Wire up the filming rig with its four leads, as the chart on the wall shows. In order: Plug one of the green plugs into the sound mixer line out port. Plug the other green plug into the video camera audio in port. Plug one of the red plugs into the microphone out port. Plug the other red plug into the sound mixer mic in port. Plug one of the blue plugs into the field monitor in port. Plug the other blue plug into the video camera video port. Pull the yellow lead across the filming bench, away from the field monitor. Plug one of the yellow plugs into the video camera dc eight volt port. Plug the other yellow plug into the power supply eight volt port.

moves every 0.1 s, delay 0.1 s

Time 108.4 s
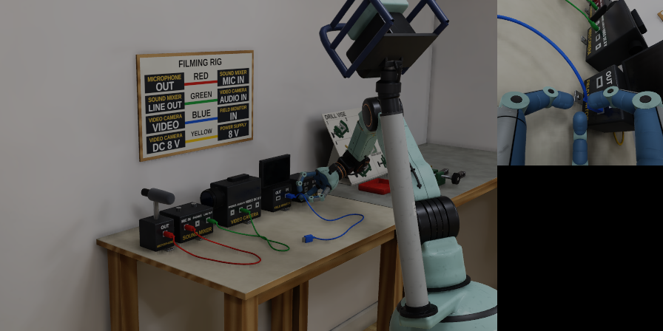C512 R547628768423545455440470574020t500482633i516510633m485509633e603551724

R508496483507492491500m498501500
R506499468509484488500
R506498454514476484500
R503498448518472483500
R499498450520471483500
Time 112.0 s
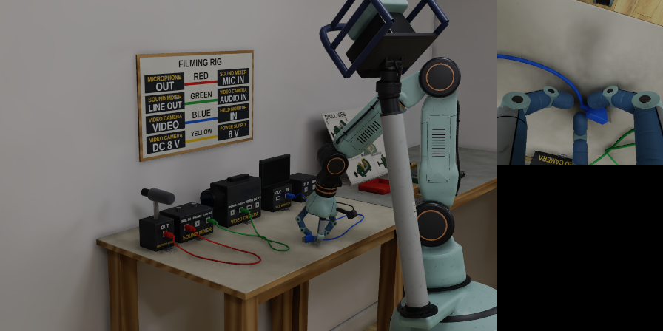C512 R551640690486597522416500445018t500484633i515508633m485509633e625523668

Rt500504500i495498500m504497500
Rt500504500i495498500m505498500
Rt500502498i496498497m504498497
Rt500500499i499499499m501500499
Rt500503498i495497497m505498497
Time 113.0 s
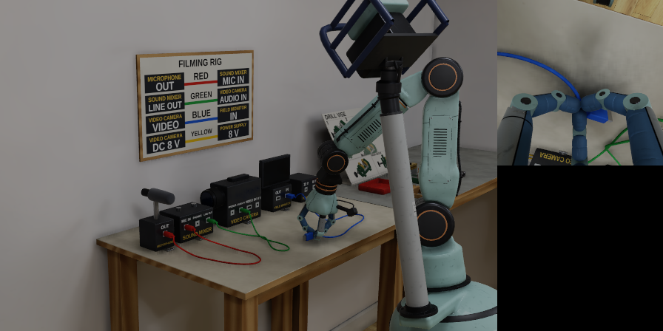C512 R551637690486597522416500445003t500492631i509504632m491504632e627523668

R500485500t500502499i495498497m505498497
R500491500
Rt500501500i496499498m504499498
Ri497499498
Rm503500499
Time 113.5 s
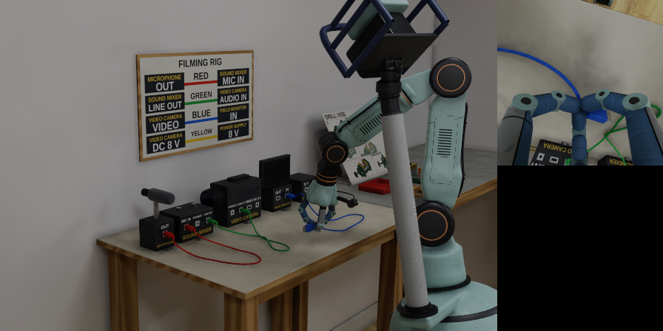C512 R551632690486597522416500445003t500492632i509504633m491504632e632523667

R499499500t500501500i498499499
R496495503500501500500t500500501m502500499
R492490508500505501500
R485486514499519501500m502500499
R480484518496533501500i498500499
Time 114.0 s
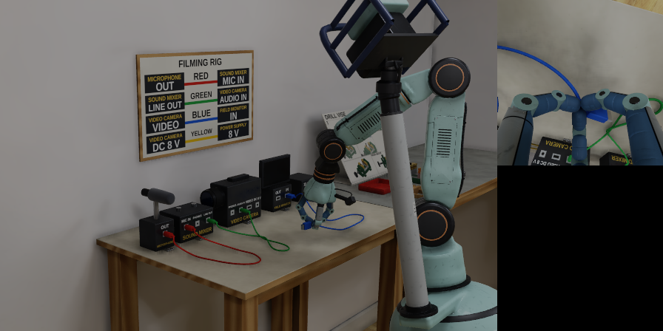C512 R549629692486596522415500448003t500492633i509504633m491504633e631523667

R479487520489537500500
R482491519481536500500
R484494518475535502500
R484496518473534506500
R485498517473532509500
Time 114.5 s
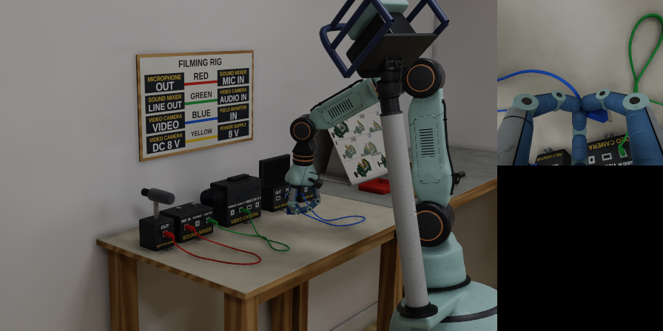C512 R539623701495600501401495512003t500492633i509505633m491504633e614523669

R486499517473531513500
R486500517473528516500
R486501517472526519500
R483503518471519523500
R480505521470512526500
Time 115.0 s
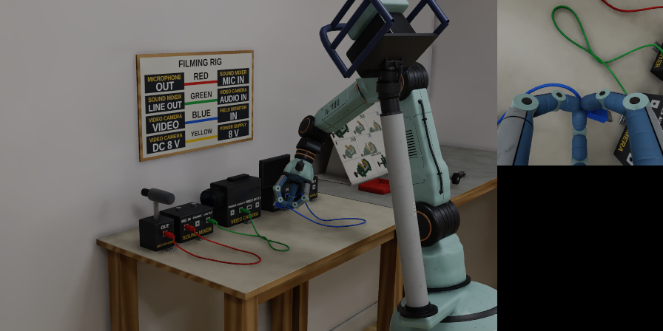C512 R530623710461583461425496566003t500492633i509505633m491504633e604526677

R477508524470506527500
R476512525473503526500
R477515522482502517500
R481515517493501507500
R487512510498500502500
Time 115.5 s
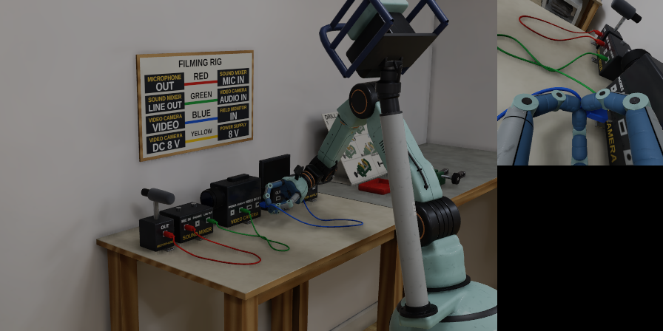C512 R517626722429533438435502576003t500492633i509505633m491504633e590543707

R492509505
hold
R499501500
hold
hold
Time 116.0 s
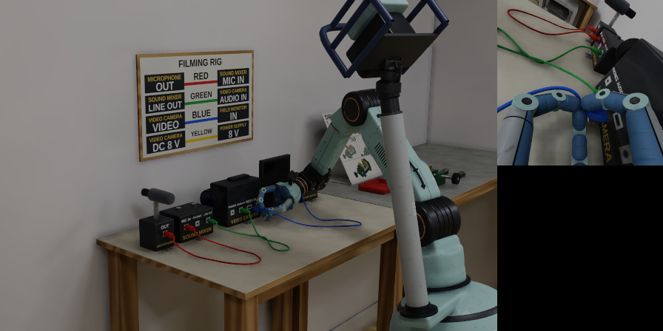C512 R513630725428531438435502576003t500492633i509505633m491504633e586547711

R498501501
R496502502
R496502503
R496502503
R496501503
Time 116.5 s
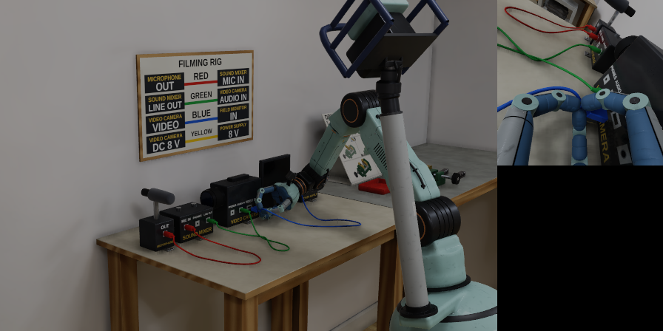C512 R512631726428531438435502576003t500492633i509505633m491504633e586548712

R497500503
R497500503
R497500502
R497500502
R497500503
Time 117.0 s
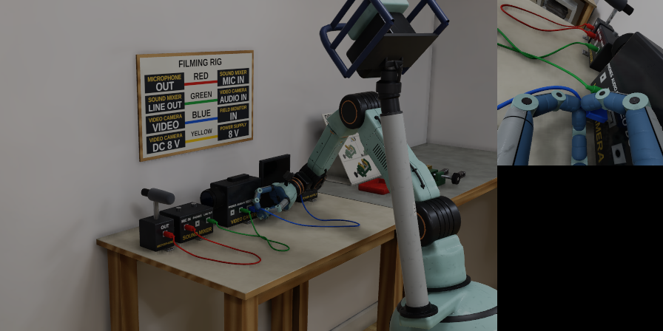C512 R510631728428531438435502576003t500491633i509504633m490504633e585550713

hold
Rt500501499
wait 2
R499500502502503503500
R499500502503506505500
R499500502503507505500
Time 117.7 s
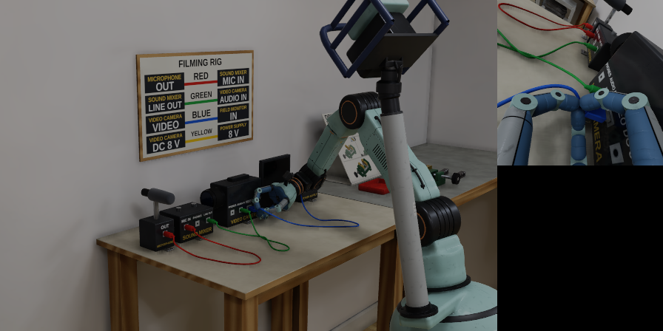C512 R510631728427530439436500577003t500490633i509503633m490503633e585550713

R499500502503507505500
R499501502504507506500
R499501502504507506500
R499500502503508505500
R499500502503508505500
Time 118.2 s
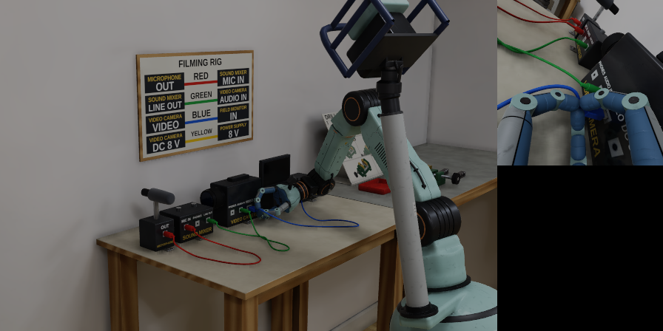C512 R510631728417525451447489584004t500490633i509503633m490502633e587547711

R499500502503507506500
R498501503503507505500
R498501503502504503500
R497500504
R496500505
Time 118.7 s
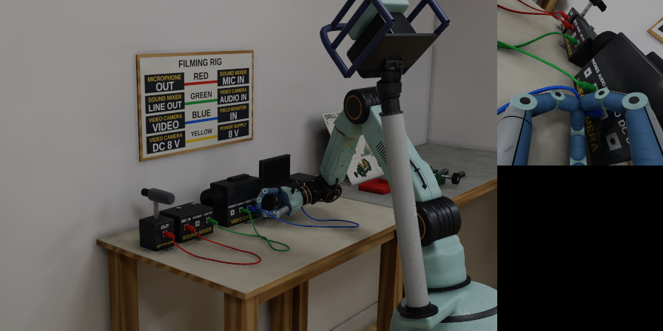C512 R510631729410520462459481589004t500490632i509503633m489502633e587546710

R495500505
R494500505i497501499m504502499
R494500505t500503499i496500498m505502498
R495500505
Rt500504499
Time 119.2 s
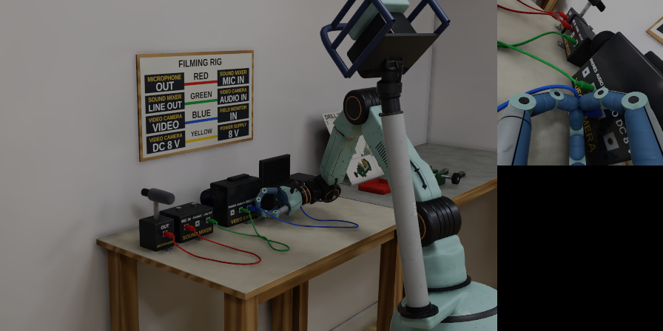C512 R509631730410520462458481589005t500489632i509502632m489500633e587546710

Ri495501498m506502498
Rt500505499
hold
R495500506
R494500507t500504499i496501498m505503498
R494501508
R493501508i497502499m504504499
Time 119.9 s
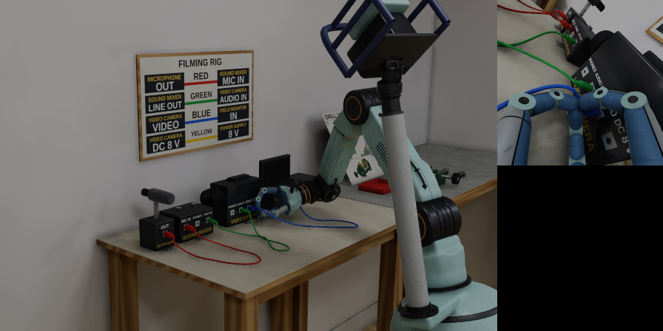C512 R509631730410519462458481589005t500489633i509502633m490500633e587547710

R494501507t500503499
R493500507t500504499i496502499m505503498
R493501507t500505499i495502498
Rt500507498i493501497m507503497
Ri492501496m508502496
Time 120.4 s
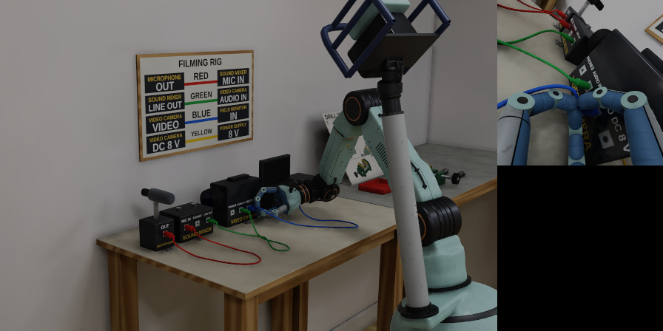C512 R508631731410519462458481589005t500488632i510500632m490499633e587547711

hold
R495501506i493499496m507502496
R499501501502501499500t500504498i496501497m505503497
R504500496504501497500t500499500i502504500m499506499
R507500494506500495500t500494500i506507500m495508500
R508499496508500493500t500493501i506507501m494507500
R510497500510500491500i504505501m496505501
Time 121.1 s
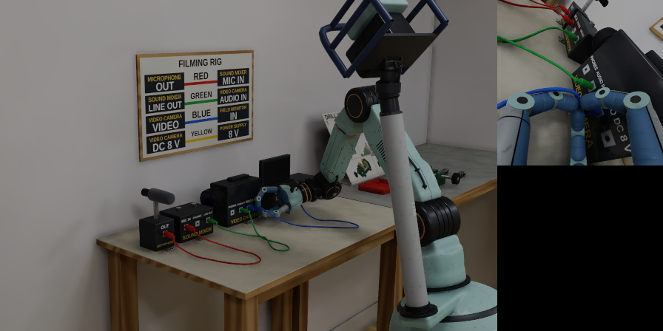C512 R510631730410525464458478588009t500487632i511504632m489504632e588544708

R513493504512500489500
R515488503515500486500m500501500
R516483501517499484500t500496500i503502500m497502500
R515487500513495486500
R513493502509489488500
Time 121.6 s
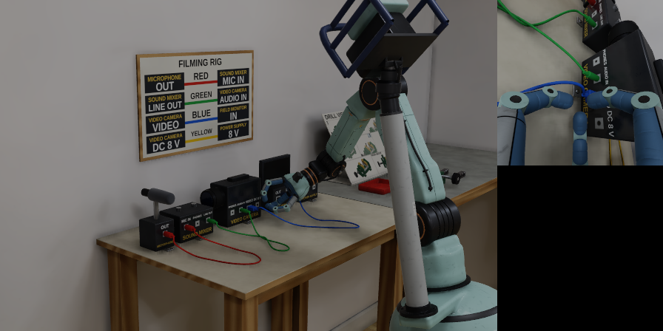C512 R517626731419552473451466581021t500481632i516509633m484509633e597532693

R516494503511480482500
R520490502515472475500
R520486501519470473500
R519485502522470473500
R519486504525472475500
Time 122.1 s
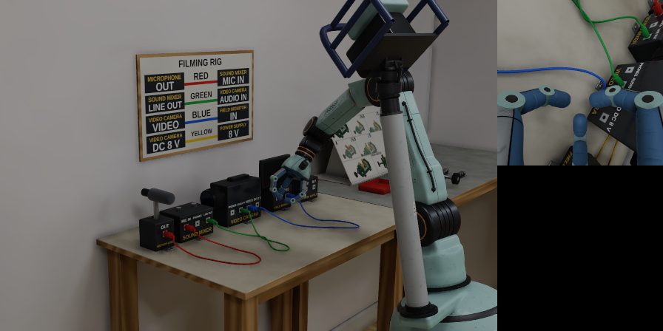C512 R528622732457584467414474545026t500478632i518511633m482510633e598530687

R520487506527475478500
R521490507522481484500
R520494508516487489500
R516497508508494494500
R512499506503498498500
